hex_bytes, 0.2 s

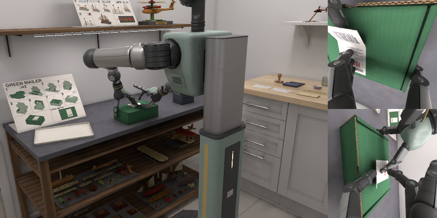R -144 504 1715, -80 48 36, -36 -86 36, 24, tips 0 -23 145, 23 103 129, 0 19 147, -23 95 135. L -246 553 1725, 22 95 22, -71 31 -63, 126, tips 0 76 145, 23 -73 147, 0 -74 146, -23 -74 146. Base. Camera 1423, 0 31 95, 100 1 0

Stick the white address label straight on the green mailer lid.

8047F97EA800800800D178008008008008008008008008008008008008057FE7FD800800800122800800800800800800800800800800800800800800800
